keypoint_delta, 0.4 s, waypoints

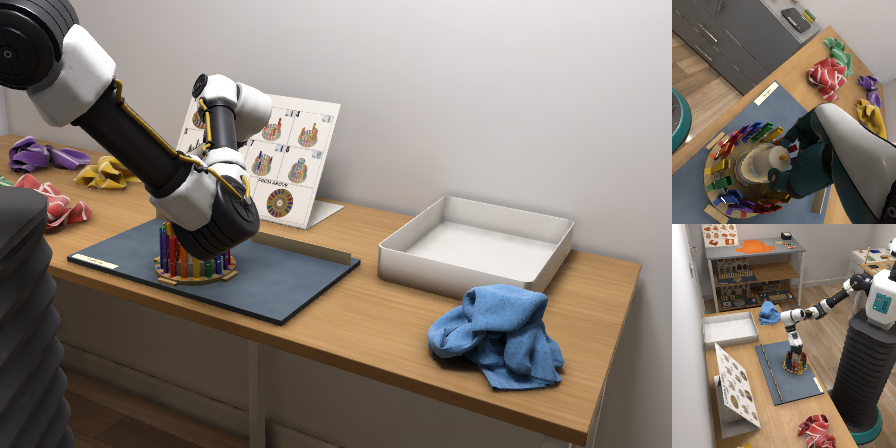R -250 451 1236, 0 100 -1, -95 0 31, 17, tips 15 24 124, 15 67 125, 7 45 63, -10 43 56, -22 41 51. Base. Camera 586, 1 36 93, 100 -3 0

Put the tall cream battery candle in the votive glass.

R500520500485499505514499495t501512498i502489497m500499500r500500500l500500500 B500500500
